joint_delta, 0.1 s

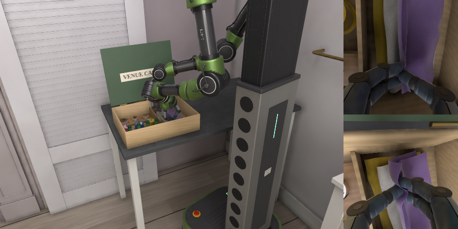R joints -50 23 56 -1 -56 150, 453 144 65, 10 -39 -92, -27 -90 35, 0, tips 0 -5 142, 12 5 144, -12 6 144. L joints 19 -20 99 48 -103 56, 302 174 61, 7 -26 -96, -23 -94 24, 0, tips 0 5 142, 12 -6 144, -12 -6 144. Torso joints 788. Base. Camera -675 858 715, 73 -51 -46, -59 -81 -4

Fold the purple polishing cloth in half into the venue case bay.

R500500500500501500500t500492502i500507501m500506501 Lt500508502i500493501m500494501 B500500500
